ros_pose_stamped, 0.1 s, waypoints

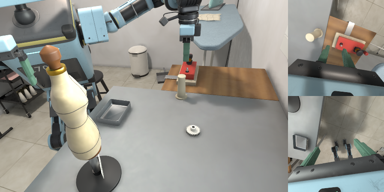R 499 5 192, 0 0 -100, 0 -100 0, 110. L 387 570 128, 0 -1 -100, -89 45 0, 40. Base. Camera 1003 283 410, -82 14 -56, 23 97 -10
right_pose: {position: {x: 0.4988, y: 0.0048, z: 0.1916}, orientation: {x: -1.000, y: 0.000, z: 0.000, w: 0.000}}
right_gripper: {position: 0.1100}
left_pose: {position: {x: 0.3874, y: 0.5697, z: 0.1279}, orientation: {x: 0.522, y: -0.853, z: 0.003, w: 0.001}}
left_gripper: {position: 0.0403}
base: {forward: 0.0000, left: 0.0000, turn_left: 0.000}

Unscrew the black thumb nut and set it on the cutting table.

right_pose: {position: {x: 0.4986, y: 0.0047, z: 0.1919}, orientation: {x: -1.000, y: 0.000, z: 0.000, w: 0.000}}
left_pose: {position: {x: 0.3034, y: 0.6225, z: 0.1199}, orientation: {x: 0.295, y: -0.956, z: 0.001, w: 0.002}}
base: {forward: 0.0001, left: 0.0002, turn_left: 0.000}
